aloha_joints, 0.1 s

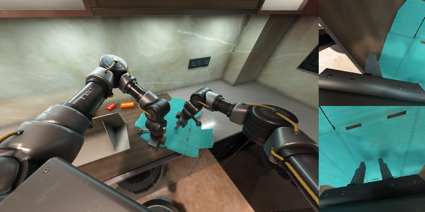R joints 84 -5 -98 59 -62 4 65, 586 88 44, 5 33 -94, -100 0 -5, 36. L joints 98 19 -120 125 -62 -9 102, 393 152 37, 0 0 -100, 100 0 0, 0. Torso joints 772. Base. Head 22 42. Camera 128 31 615, 69 28 -67, 37 -93 0
[1.709, 0.323, -2.101, 2.183, -1.088, -0.161, 1.788, 0.00, 1.463, -0.087, -1.706, 1.034, -1.087, 0.072, 1.127, 0.33, 0.772, 0.000, 0.000, 0.000, 0.384, 0.732]

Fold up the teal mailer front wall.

[1.709, 0.324, -2.101, 2.183, -1.088, -0.161, 1.788, 0.00, 1.463, -0.087, -1.707, 1.035, -1.087, 0.072, 1.128, 0.00, 0.772, 0.000, 0.000, 0.000, 0.383, 0.732]
